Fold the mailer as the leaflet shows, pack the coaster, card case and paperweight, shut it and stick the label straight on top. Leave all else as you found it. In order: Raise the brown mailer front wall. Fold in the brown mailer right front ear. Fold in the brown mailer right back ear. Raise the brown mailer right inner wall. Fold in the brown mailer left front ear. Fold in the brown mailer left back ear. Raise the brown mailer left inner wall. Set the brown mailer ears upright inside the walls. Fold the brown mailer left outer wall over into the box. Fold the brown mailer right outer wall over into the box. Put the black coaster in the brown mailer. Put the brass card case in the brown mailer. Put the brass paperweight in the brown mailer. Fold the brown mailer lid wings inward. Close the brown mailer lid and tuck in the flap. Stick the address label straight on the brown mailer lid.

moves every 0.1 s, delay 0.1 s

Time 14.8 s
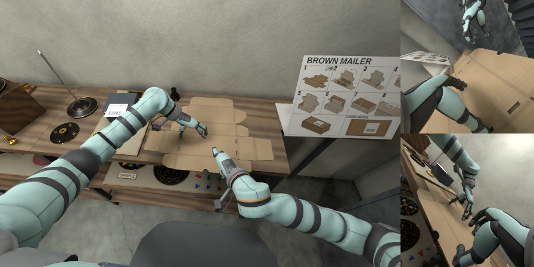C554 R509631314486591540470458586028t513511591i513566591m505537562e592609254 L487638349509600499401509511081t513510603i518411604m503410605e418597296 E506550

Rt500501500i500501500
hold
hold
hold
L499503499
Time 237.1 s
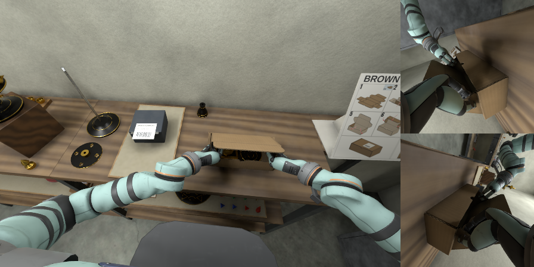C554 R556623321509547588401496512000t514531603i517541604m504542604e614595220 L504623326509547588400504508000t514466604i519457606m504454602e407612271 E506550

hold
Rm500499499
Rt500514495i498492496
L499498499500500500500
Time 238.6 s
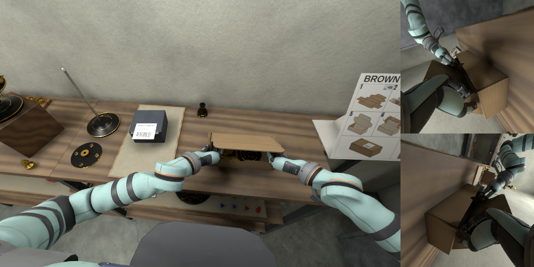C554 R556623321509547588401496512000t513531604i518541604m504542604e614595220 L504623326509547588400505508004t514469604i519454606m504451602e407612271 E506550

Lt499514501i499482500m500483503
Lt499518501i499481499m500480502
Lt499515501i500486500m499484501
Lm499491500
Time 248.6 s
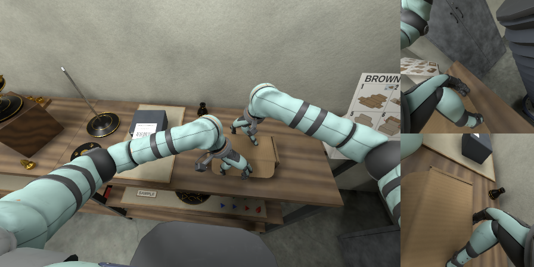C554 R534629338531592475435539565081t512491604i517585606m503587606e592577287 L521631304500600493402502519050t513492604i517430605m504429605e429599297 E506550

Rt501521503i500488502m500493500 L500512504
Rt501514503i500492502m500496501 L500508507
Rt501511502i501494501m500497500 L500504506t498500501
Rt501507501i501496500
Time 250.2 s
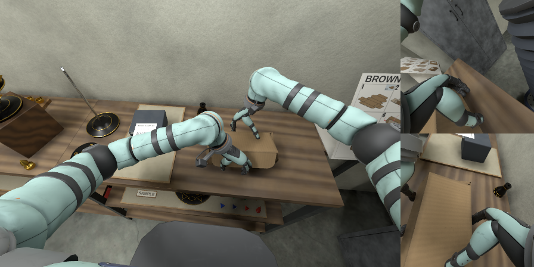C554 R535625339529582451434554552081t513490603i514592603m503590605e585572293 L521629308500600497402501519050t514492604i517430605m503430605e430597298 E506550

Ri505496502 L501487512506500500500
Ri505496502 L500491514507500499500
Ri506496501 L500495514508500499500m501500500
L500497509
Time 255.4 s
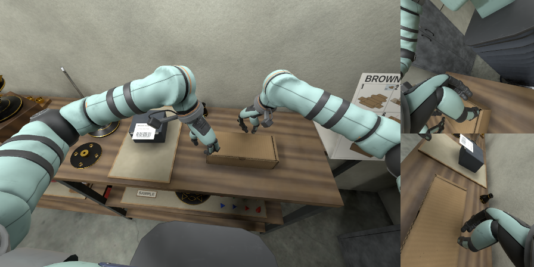C554 R538618339529594483429533562017t512529604i518552605m504563605e598572285 L496604314492598518418483555025t513479604i518443605m503441605e413575308 E506550

R515484487502490505500t502513495i499491497m500498498 L462491516501520508500
R517483485502488507500t500498500i500501500m500495500 L458491518502522508500
R519484484501488507500m500494501 L456493519503522508500
R521486485501487507500 L455496519504522507500e483488495
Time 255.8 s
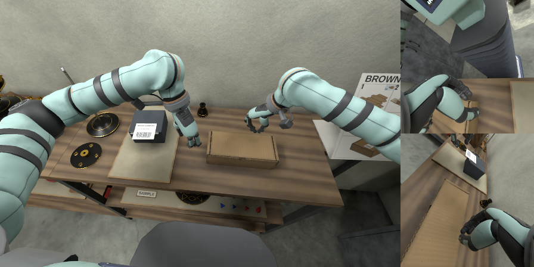C554 R543613335523597489419525553005t514534602i517547604m503557604e606571279 L482601321488597522436475573026t513480604i518442605m503441605e407567308 E506550

R523490487501487507500 L455497518506521506500
R525494489501487507500 L456499516507521504500
R527498490501487508500 L456501516507520504500
R528501491502487508500 L455502516507520504500
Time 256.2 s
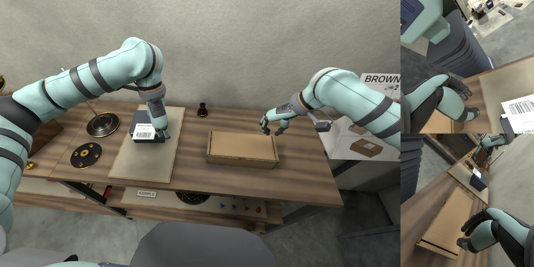C554 R553609330514599495408515536014t512526604i518552605m504553605e614570269 L462600330490594534465465587026t513480604i518441605m503441605e398563305 E506550

R528502492502487507500 L455502516507520503500
R527502493501487506500 L455502516507520503500e480507482
R523502494501489506500 L462501513506517503500
R512501496500494503500 L479500507504509502500
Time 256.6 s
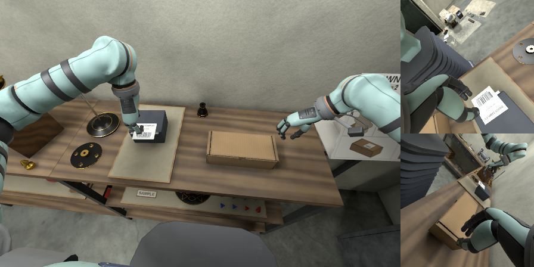C554 R565610327503600500401503517014t512526604i518552605m504553605e619571261 L443601338498589545493455589026t513480604i518441605m503441605e388564298 E506550

R503499498500498500500 L493500501
R500499499
hold
hold
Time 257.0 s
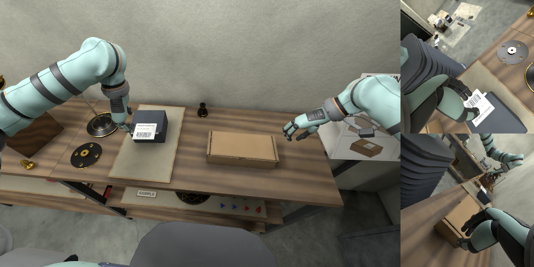C554 R568610326500600500401500511014t512526604i518552605m504553605e620571259 L438602340501588548501452588026t513480604i518441605m503441605e386565295 E506550

L500509495
L500521491
L500525489
L499524490
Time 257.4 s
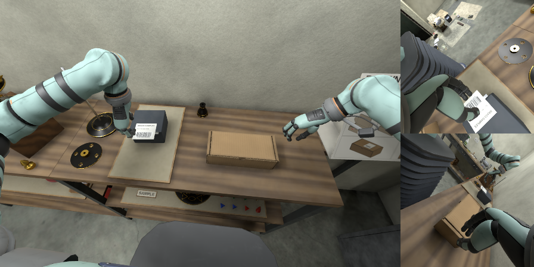C554 R568610326500600500401500511014t512526604i518552605m504553605e619571259 L438608337501588548501452588026t513480604i518441605m503441605e385568294 E506550

L499521493
L500518496
L500516498e504517495
L500514499
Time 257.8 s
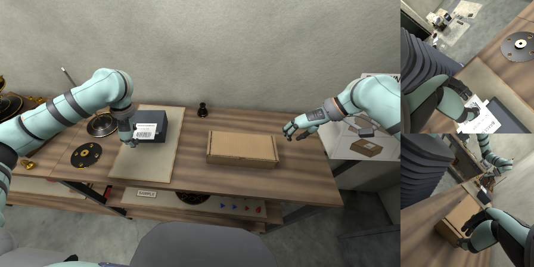C554 R568610326500600500401500511014t512526604i518552605m504553605e620571259 L438617335501588548501452588026t513480604i518441605m503441605e386575290 E506550

L500508503
L500501507
L500495506
L499492501
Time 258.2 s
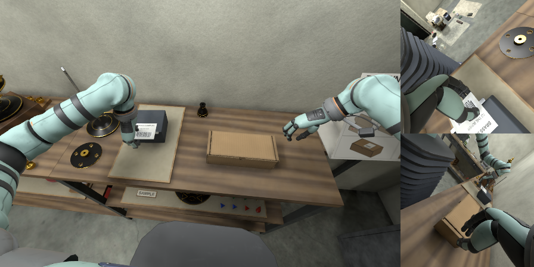C554 R568610326500600500401500511014t512526604i518552605m504553605e620571259 L438620337501588548501452588026t513480604i518441605m503441605e387579290 E506550

L499491498
L500492497
L500495498
hold
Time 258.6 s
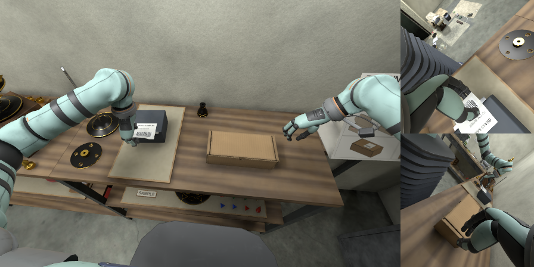C554 R568610326500600500401500511014t512526604i518552605m504553605e620571259 L438618337501588548501452588026t513480604i518441605m503441605e387577291 E506550

hold
Lt500498500i500502500m500502500
Lt500496500i500505500m500505500
hold
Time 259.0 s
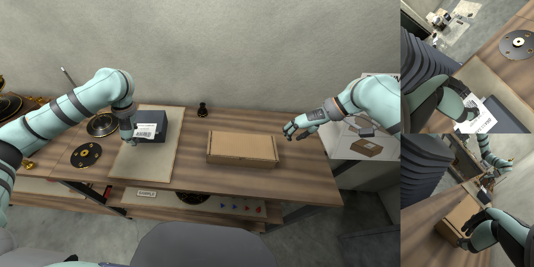C554 R568610326500600500401500511014t512526604i518552605m504553605e620571259 L438618337501588548501452588024t513479604i518442605m503442605e387577291 E506550

Lt500496500i500505500m500505500
Lt500497500i500505500m500505500
Lt500497500i500505500m500505500
Lt500497500i500505500m500505500
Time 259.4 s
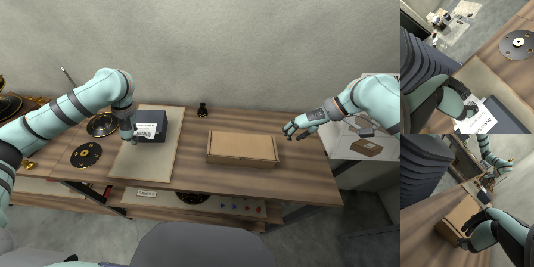C554 R568610326500600500401500511014t512526604i518552605m504553605e620571259 L438618337501588548501452588014t513475604i518449605m503448605e387577291 E506550

Lt500497500i500505500m500505500
Lt500496500i500505500m500505500
Lt500496500i500506500m500505500
Lt500496500m500505500
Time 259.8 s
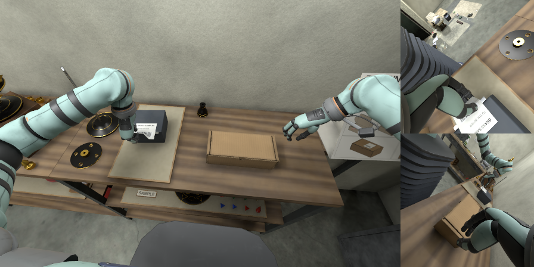C554 R568610326500600500401500511014t512526604i518552605m504553605e620571259 L438618337501588548501452588004t513471604i518454606m503454605e387577291 E506550

Lt500496500
Lt500496500
Lt500497499i500504499
Lt501491497i499508497m500503498
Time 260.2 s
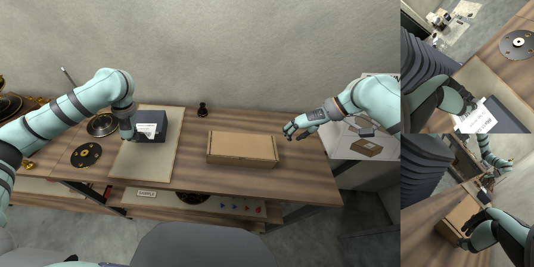C554 R568610326500600500401500511014t512526604i518552605m504553605e620571259 L438617337501588548501452588000t513468605i518457606m503457606e387577291 E506550

Lt501486494i499512495m501505497
Lt501485494m501506497
L499497499t501484494i497512495m501507497
L498495501
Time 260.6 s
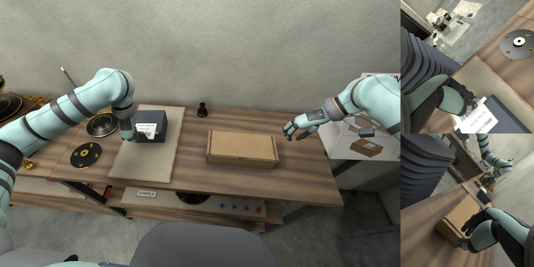C554 R568610326500600500401500511014t512526604i518552605m504553605e619571259 L438618337501588548501452588000t514468604i522460605m504459605e387577291 E506550

L498492503
L498490504t501482493
L498488504
L498485505
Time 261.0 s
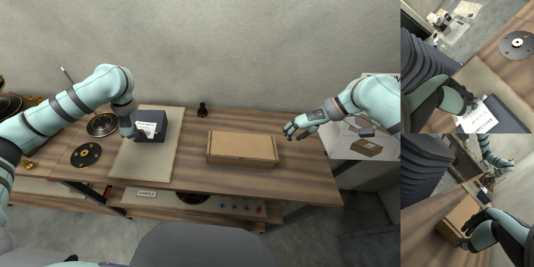C554 R568610326500600500401500511014t512526604i518552605m504553605e620571259 L438615338501588548501452588000t513468605i521462604m505459605e387575292 E506550

L500482508
L501477509t503483493
L500473510
L499471510
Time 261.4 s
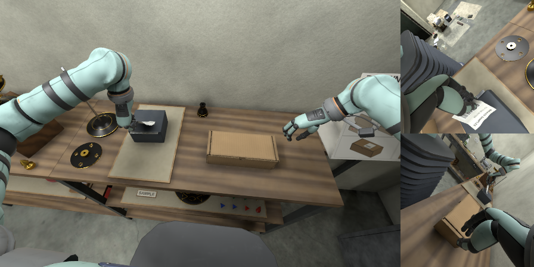C554 R568610326500600500401500511014t512526604i518552605m504553605e619571259 L438607342501588548501452588000t513469605i521462604m505459605e387569295 E506550

L500471510t504482493
L500481506
L500493501501500500500e503501502
hold
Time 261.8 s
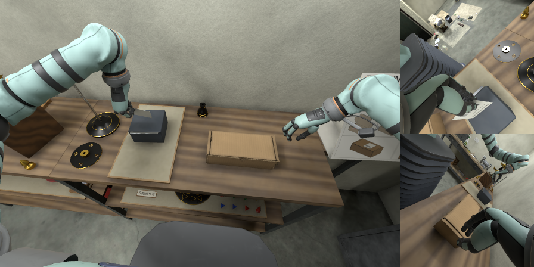C554 R568610326500600500401500511014t512526604i518552605m504553605e619571259 L438597346500588548501452588000t513469605i521462604m505459605e388561299 E506550

hold
Lt505482493
hold
L511498494500501500500
